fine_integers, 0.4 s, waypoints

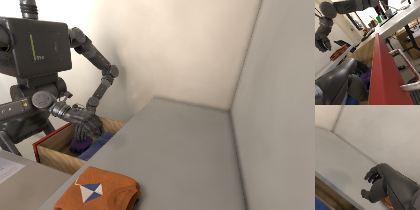R 440 -118 893, 39 20 -90, 88 20 43, 28, tips 15 25 124, 21 68 125, 4 68 125, -12 69 121, -28 71 109. L 200 24 701, 13 -33 -93, -34 87 -36, 63, tips 15 -8 124, 21 -86 126, 4 -86 126, -13 -87 121, -27 -88 109. Base. Camera 875 -593 1304, -32 86 -40, 92 38 9
43962,-11754,89298,17694,22810,6049,2823,1484,2507,12447,2115,6823,12537,398,6836,12533,-1233,6864,12127,-2763,7086,10928,20001,2355,70089,-5544,29725,-5508,6335,1511,-769,12448,2115,-8598,12565,378,-8609,12553,-1294,-8655,12142,-2728,-8773,10925,0,0,0

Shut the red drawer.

44066,-11748,89245,17703,22819,6038,2816,1474,2520,12447,2118,6817,12539,395,6829,12536,-1235,6858,12130,-2762,7163,10928,19943,2555,70138,-5546,29732,-5505,9053,1495,694,12452,2118,-10078,12570,375,-10077,12556,-1198,-10046,12171,-2745,-9959,10473,-8,-1,-1
